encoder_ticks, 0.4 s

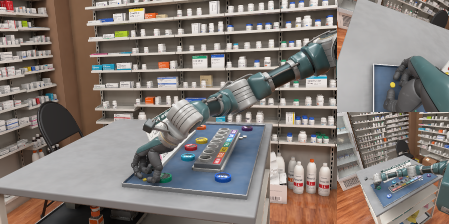R joints 65 8 -71 64 22 -89 108, 698 0 0, 18 13 -97, 62 -79 1, 12, tips 18 28 106, 17 66 108, 6 43 74, -10 40 66, -22 39 59. Torso joints 705. Base. Camera 701 883 379, -9 -97 -21, -99 10 -5
2788,2137,1237,2778,2297,1032,3271,12,18,28,106,17,66,108,6,43,74,-10,40,66,-22,39,59,705,0,0,2048

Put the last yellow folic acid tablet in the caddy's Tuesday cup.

2787,2133,1237,2769,2296,1037,3270,6,17,33,107,17,61,108,6,43,74,-10,40,66,-22,39,59,704,0,0,2048
